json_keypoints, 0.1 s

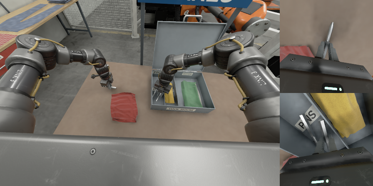R 505 -138 858, -9 5 -99, -47 -88 0, 15. L 570 266 853, 0 0 -100, 99 -15 0, 15. Base. Head 2 58. Camera 119 3 1495, 53 2 -85, 4 -100 0
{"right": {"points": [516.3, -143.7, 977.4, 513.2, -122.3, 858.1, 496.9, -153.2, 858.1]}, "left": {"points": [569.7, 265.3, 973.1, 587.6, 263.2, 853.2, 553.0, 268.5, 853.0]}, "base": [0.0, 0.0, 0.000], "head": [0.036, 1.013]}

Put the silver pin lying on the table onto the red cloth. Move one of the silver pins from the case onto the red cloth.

{"right": {"points": [516.6, -143.7, 992.2, 509.9, -128.9, 872.9, 500.5, -146.5, 872.9]}, "left": {"points": [565.1, 260.2, 984.9, 575.6, 259.2, 864.9, 555.8, 262.2, 864.8]}, "head": [0.038, 1.013]}
